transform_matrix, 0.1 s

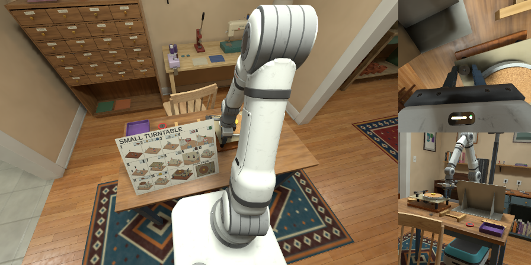R 438 -80 903, 0 0 -100, 98 -18 0, 35. Base. Head -11 51. Camera -2 136 1546, 61 -11 -78, -18 -98 0
matrix: 0.175 0.985 0.004 0.438 0.985 -0.175 0.002 -0.080 0.002 0.003 -1.000 0.903; gripper: 0.035
base: 0.000 0.000 0.000
head: -0.184 0.898

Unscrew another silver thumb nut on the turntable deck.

matrix: 0.657 0.754 0.004 0.438 0.754 -0.657 0.000 -0.080 0.002 0.003 -1.000 0.903
